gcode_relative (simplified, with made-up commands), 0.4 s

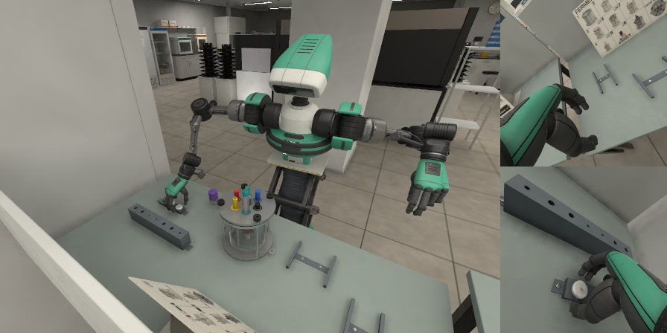R 461 -403 29, 0 -1 -100, 94 -34 1, 47, tips 15 16 124, 24 78 125, 7 78 125, -10 41 66, -21 39 59. L 340 441 263, 0 -1 -100, -100 -1 0, 46, tips 15 -16 124, 24 -77 125, 6 -77 125, -10 -40 66, -22 -39 60. Base. Camera 1019 253 703, -76 -40 -51, -46 89 -1

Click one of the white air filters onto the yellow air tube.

T1 G91 G1 X0.1 Y-0.5 Z-1.7 A0.0 B0.0 C0.0 S39.2
T1 M100 (thumb) 0.1 5.9 0.0
T1 M100 (index) -1.0 -6.0 0.0
T1 M100 (middle) 0.1 -6.7 0.4
T2 G91 G1 X0.0 Y0.0 Z0.0 A0.0 B0.0 C0.0 S45.8
